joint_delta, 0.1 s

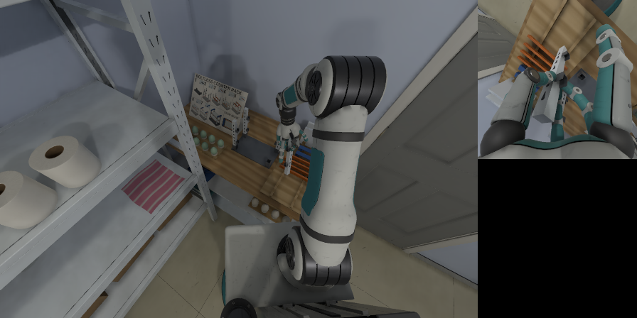R joints 5 33 103 -16 55 -31, 549 -95 255, -19 -21 -96, 78 56 -28, 16, tips 0 -17 147, 89 -29 145, 9 12 146, -9 12 146, -90 -29 145. Torso joints 857. Base. Camera 15 182 952, 57 -3 -82, -6 -100 0

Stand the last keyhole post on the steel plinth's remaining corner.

R486509477523501694485t500522487i500500500m495485492r504484491l500500500 B500500500
